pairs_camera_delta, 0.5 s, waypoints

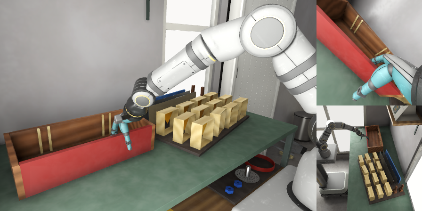R -120 117 692, -4 95 31, -62 -27 74, 81, tips 13 -11 103, 20 94 102, 5 93 105. Base. Camera 428, 2 -95 -30

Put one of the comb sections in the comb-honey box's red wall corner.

position x=+3 y=+5 z=-4 rotation rx=-0.3 ry=+0.4 rz=-0.8 grip=-7 thumb thumb_x=+0 thumb_y=+0 thumb_z=+0 index index_x=-1 index_y=-21 index_z=+6 middle middle_x=+0 middle_y=-14 middle_z=+1
